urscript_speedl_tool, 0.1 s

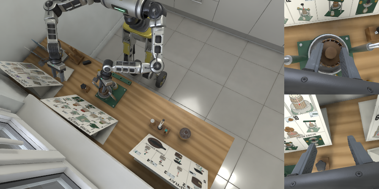R -685 896 486, -29 82 -50, -86 0 51, 62. L -409 981 427, -46 82 -34, -59 1 81, 33. Base. Camera 1128, -12 93 35, 99 13 0

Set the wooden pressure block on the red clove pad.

speedl(in_tool([0.000, 0.000, 0.000, 0.00, 0.00, 0.00]), a=5) # right
rq_move(112) # right
speedl(in_tool([0.008, 0.016, -0.079, -0.09, 0.02, 0.13]), a=5) # left
rq_move(177) # left
set_base([0.000, 0.000, 0.00])
